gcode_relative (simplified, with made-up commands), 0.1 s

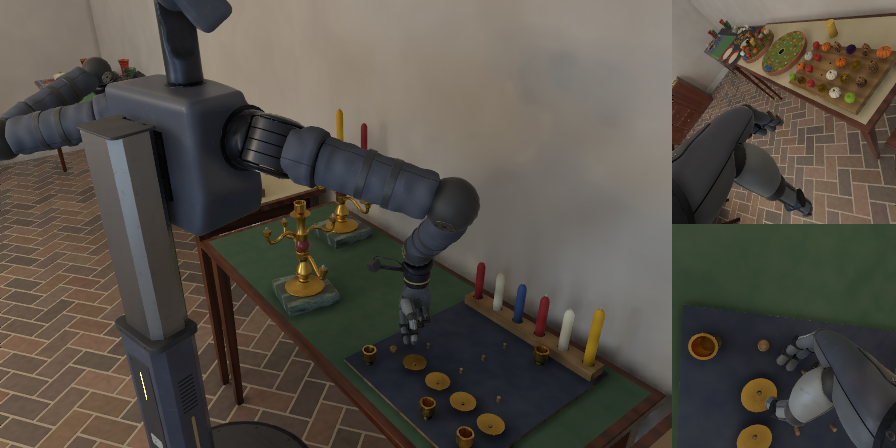R 316 -377 57, -45 -45 -77, 54 54 -64, 44, tips 15 17 124, 23 76 125, 6 77 125, -10 40 66, -21 39 60. L 200 579 423, 0 0 -100, -62 -78 0, 96, tips 15 12 123, 21 -106 124, 4 -106 125, -13 -107 122, -28 -104 102. Camera -570 -929 889, 67 59 -45, 65 -76 -3

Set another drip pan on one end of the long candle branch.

T1 G91 G1 X-0.9 Y-1.4 Z-1.4 A0.0 B0.0 C0.0 S35.7
T1 M100 (thumb) -0.1 2.5 0.5
T1 M100 (index) 0.0 -2.0 0.5
T1 M100 (middle) 0.5 -2.5 0.0
